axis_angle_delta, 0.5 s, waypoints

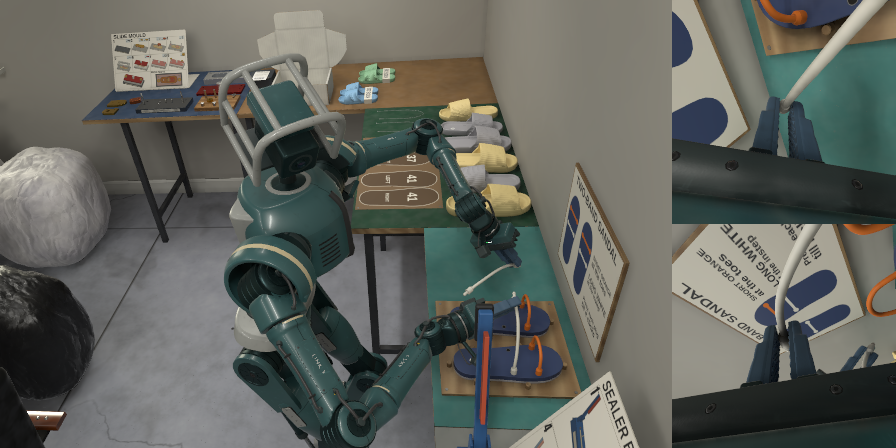R 534 -4 175, 82 55 12, -11 36 -93, 11. L 534 208 119, 57 7 -82, -79 31 -53, 11. Base. Camera 461 -937 1088, -27 76 -60, 96 27 -9

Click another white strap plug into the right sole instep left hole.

right position: -0.1 2.0 -3.9; rotation: -0.99 -0.16 0.03 41.2; gripper: 0.0
left position: -3.1 -4.6 0.7; rotation: -0.72 0.18 0.67 42.6; gripper: 0.0
base: 0.0 0.0 0.0
